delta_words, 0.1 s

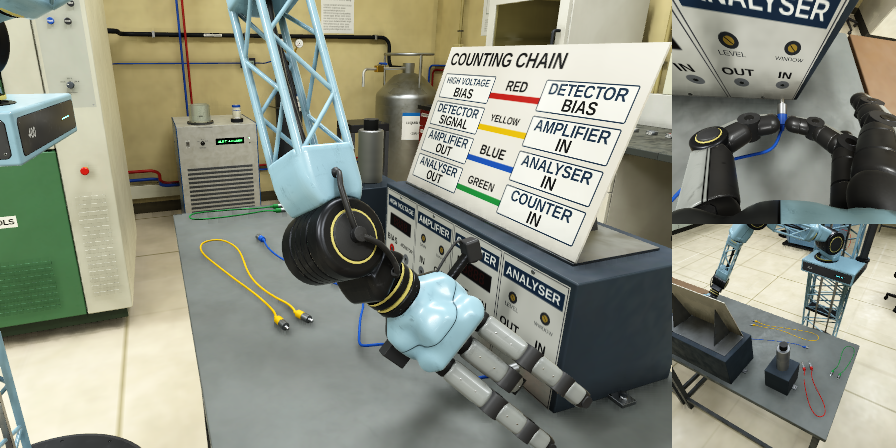R 202 365 494, 74 66 13, 28 -13 -95, 6, tips 0 -17 159, 30 95 176, 0 11 161, -30 95 176. Camera 418, 0 33 94, 100 0 0

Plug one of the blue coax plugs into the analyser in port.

R right 4 up 1 away 1 tipleft 1 close 6t500509495i500500500m500487493r500500500
